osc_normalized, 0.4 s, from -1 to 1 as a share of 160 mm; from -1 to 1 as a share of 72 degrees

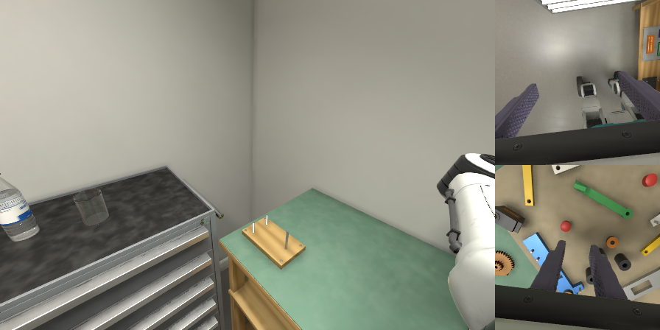R -145 -667 63, 1 0 -100, -62 -79 0, 38. L 409 163 316, 0 0 -100, 0 -100 0, 128. Base. Head -40 25. Camera 141 -59 554, 70 -58 -42, -64 -77 0

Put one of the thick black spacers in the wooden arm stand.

[-0.193, -0.117, 0.030, 0.000, 0.001, -0.007, 0.49, 0.000, 0.000, 0.000, 0.000, 0.000, 0.000, -1.00, 0.000, 0.000, 0.000, 0.000, 0.000]
